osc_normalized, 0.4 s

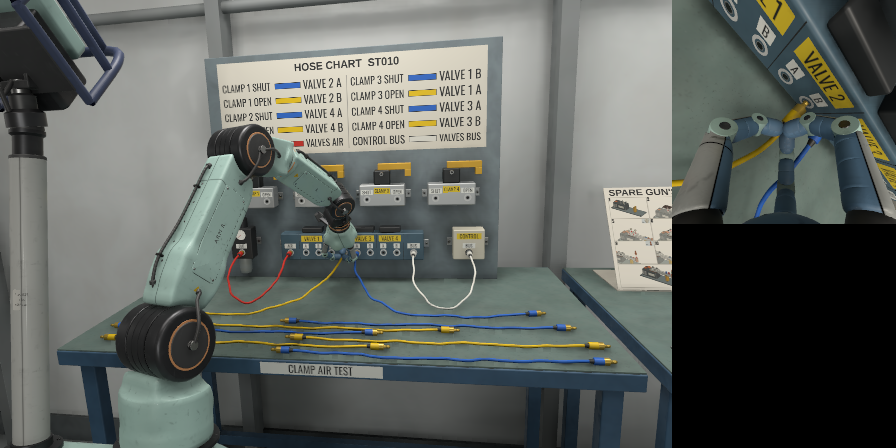R 627 -197 94, 63 7 -78, 29 -95 15, 2, tips 0 -10 134, 8 3 130, -5 7 136. Base. Camera -706 -402 463, 97 16 -19, 15 -99 -4

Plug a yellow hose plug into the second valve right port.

[0.058, -0.001, 0.004, -0.003, -0.078, -0.013, 1.00, 0.000, 0.012, -0.013, -0.016, -0.007, -0.013, 0.017, -0.006, -0.021, -0.002, 0.000, -0.001]
